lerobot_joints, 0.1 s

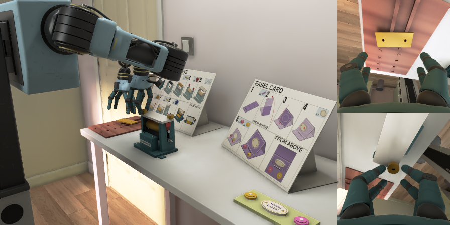R joints 68 6 -82 85 -108 88 51, 414 78 148, -5 11 -99, -90 -44 0, 32, tips 18 -24 131, 19 24 131, -19 23 131, -19 -23 131. L joints 94 51 -125 83 -75 68 -51, 467 326 85, -18 -4 -98, 24 -97 0, 109, tips 19 62 131, 19 -63 131, -19 -63 131, -19 63 131. Torso joints 820. Base. Camera -228 -994 479, 57 78 -27, 80 -60 -3
{"right_j1.pos": 68.1, "right_j2.pos": 6.1, "right_j3.pos": -81.6, "right_j4.pos": 85.4, "right_j5.pos": -108.1, "right_j6.pos": 88.4, "right_j7.pos": 50.7, "right_grip.pos": 28, "right_thumb_x.pos": 18.1, "right_thumb_y.pos": -24.2, "right_thumb_z.pos": 131.1, "right_index_x.pos": 18.6, "right_index_y.pos": 23.7, "right_index_z.pos": 131.3, "right_middle_x.pos": -18.6, "right_middle_y.pos": 23.3, "right_middle_z.pos": 130.8, "right_ring_x.pos": -18.6, "right_ring_y.pos": -23.3, "right_ring_z.pos": 130.8, "left_j1.pos": 94.4, "left_j2.pos": 51.4, "left_j3.pos": -124.8, "left_j4.pos": 83.1, "left_j5.pos": -75.1, "left_j6.pos": 67.6, "left_j7.pos": -50.9, "left_grip.pos": 97, "left_thumb_x.pos": 19.0, "left_thumb_y.pos": 62.2, "left_thumb_z.pos": 130.9, "left_index_x.pos": 18.6, "left_index_y.pos": -62.6, "left_index_z.pos": 131.0, "left_middle_x.pos": -18.6, "left_middle_y.pos": -63.0, "left_middle_z.pos": 131.1, "left_ring_x.pos": -18.6, "left_ring_y.pos": 62.8, "left_ring_z.pos": 131.1, "t1.pos": 819.5, "forward.pos": 0.0, "left.pos": 0.0, "turn_left.pos": 0.0}

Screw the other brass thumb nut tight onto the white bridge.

{"right_j1.pos": 70.8, "right_j2.pos": 5.4, "right_j3.pos": -84.3, "right_j4.pos": 83.7, "right_j5.pos": -103.0, "right_j6.pos": 89.6, "right_j7.pos": 14.3, "right_grip.pos": 29, "right_thumb_x.pos": 18.1, "right_thumb_y.pos": -24.1, "right_thumb_z.pos": 131.2, "right_index_x.pos": 18.6, "right_index_y.pos": 23.8, "right_index_z.pos": 131.7, "right_middle_x.pos": -18.6, "right_middle_y.pos": 22.8, "right_middle_z.pos": 130.8, "right_ring_x.pos": -18.6, "right_ring_y.pos": -22.9, "right_ring_z.pos": 130.8, "left_j1.pos": 94.4, "left_j2.pos": 51.4, "left_j3.pos": -124.8, "left_j4.pos": 83.1, "left_j5.pos": -75.1, "left_j6.pos": 67.6, "left_j7.pos": -50.9, "left_grip.pos": 97, "left_thumb_x.pos": 19.0, "left_thumb_y.pos": 62.4, "left_thumb_z.pos": 130.9, "left_index_x.pos": 18.6, "left_index_y.pos": -62.5, "left_index_z.pos": 131.1, "left_middle_x.pos": -18.6, "left_middle_y.pos": -62.3, "left_middle_z.pos": 131.0, "left_ring_x.pos": -18.6, "left_ring_y.pos": 62.4, "left_ring_z.pos": 130.8, "t1.pos": 819.5, "forward.pos": 0.0, "left.pos": 0.0, "turn_left.pos": 0.0}
